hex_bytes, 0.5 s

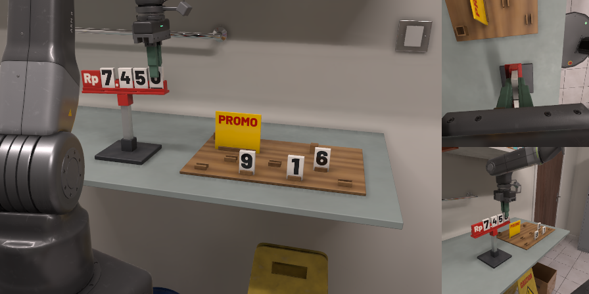R -153 198 1081, 5 100 -2, -26 0 -96, 9. Camera 419, 1 34 94, 100 -2 0

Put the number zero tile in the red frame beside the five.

7FB7FE81E80080E800C3D
